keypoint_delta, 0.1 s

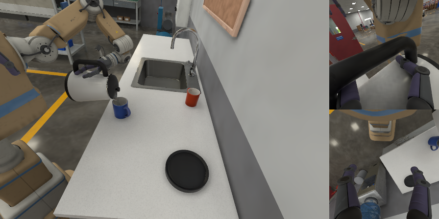R -364 193 268, 0 100 0, 56 0 83, 126, tips 0 -74 146, 0 74 147. L -334 368 637, -63 14 -76, -73 23 65, 64, tips 0 36 146, 0 -44 147. Camera 1527, 6 64 76, 100 -10 0

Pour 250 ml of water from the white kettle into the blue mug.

R500500500500500500500500500 L503496500458511538539491466t500542494i500486497
